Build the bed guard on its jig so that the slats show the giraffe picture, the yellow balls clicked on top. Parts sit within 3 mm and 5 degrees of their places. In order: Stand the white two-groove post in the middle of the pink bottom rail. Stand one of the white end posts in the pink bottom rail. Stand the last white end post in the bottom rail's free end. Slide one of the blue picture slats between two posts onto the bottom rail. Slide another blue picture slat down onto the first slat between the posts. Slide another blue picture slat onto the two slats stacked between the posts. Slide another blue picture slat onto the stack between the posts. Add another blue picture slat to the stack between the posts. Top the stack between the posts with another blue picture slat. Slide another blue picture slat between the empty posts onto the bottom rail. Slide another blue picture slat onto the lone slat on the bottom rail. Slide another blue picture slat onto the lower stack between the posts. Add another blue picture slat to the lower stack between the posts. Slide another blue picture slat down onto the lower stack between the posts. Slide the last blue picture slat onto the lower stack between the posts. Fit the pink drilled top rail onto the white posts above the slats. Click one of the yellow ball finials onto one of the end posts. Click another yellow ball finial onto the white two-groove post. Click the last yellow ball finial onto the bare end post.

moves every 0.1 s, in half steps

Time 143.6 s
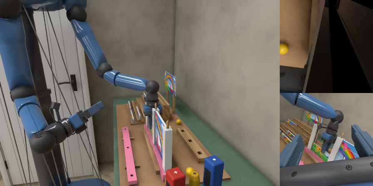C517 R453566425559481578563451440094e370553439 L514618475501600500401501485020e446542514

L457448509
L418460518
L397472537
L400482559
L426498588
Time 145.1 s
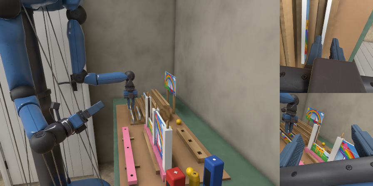C517 R453566425559481578563451440094e370553439 L480619553501600498401501485020e402553534

L484520625
L482518624
L482520624
L484520624
L484518615
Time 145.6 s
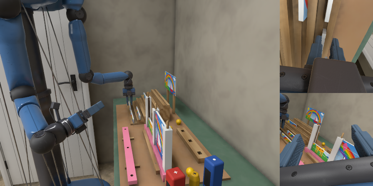C517 R453566425559481578563451440094e370553439 L475624586501600499401501485020e411553538

L487514590
L492508561502500502500
L496504531
hold
hold
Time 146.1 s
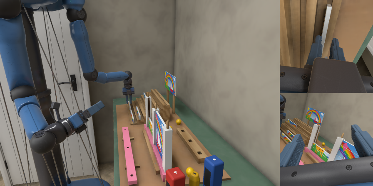C517 R453566425559481578563451440094e370553439 L473626597500600499401500485020e416552543

L500498500
L500502502
L506520501
L511538502
L506542501
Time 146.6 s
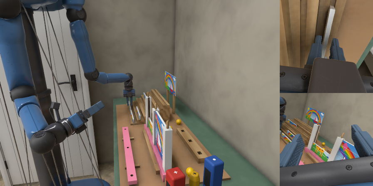C517 R453566425559481578563451440094e370553439 L475632598500600499401500485020e418552545

L502534502
L502520500
L500510500
hold
hold
L500498500500500500480
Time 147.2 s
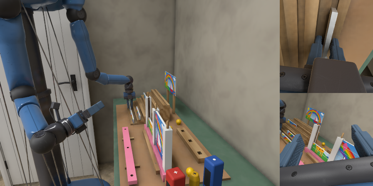C517 R453566425559481578563451440094e370553439 L475636598500600500401500485020e419552546

hold
hold
hold
hold
hold
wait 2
